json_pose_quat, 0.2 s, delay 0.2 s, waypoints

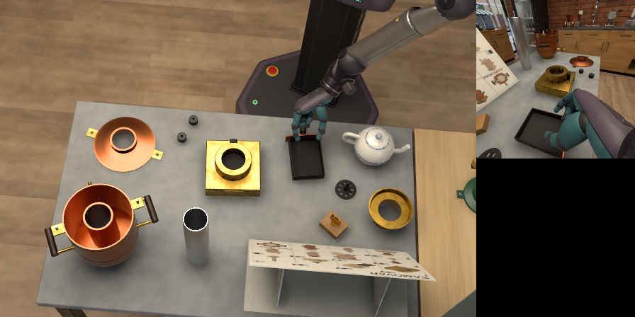R 440 113 863, 53 30 -79, 50 -87 0, 26, tips 15 18 125, 15 76 126, 7 44 74, -10 40 66, -22 39 60. Base. Camera 1344 281 2571, -40 -16 -90, -44 90 3
{"arm": {"position": [0.440, 0.113, 0.863], "rotation": [0.083, -0.914, -0.244, -0.313], "gripper": 0.026, "thumb": [0.015, 0.018, 0.125], "index": [0.015, 0.076, 0.126], "middle": [0.007, 0.044, 0.074], "ring": [-0.010, 0.040, 0.066], "little": [-0.022, 0.039, 0.060]}, "base": [0.000, 0.000, 0.000]}

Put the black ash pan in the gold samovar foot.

{"arm": {"position": [0.440, 0.113, 0.864], "gripper": 0.074, "thumb": [0.015, -0.009, 0.124], "index": [0.020, 0.102, 0.125], "middle": [0.005, 0.080, 0.124], "little": [-0.021, 0.039, 0.059]}}
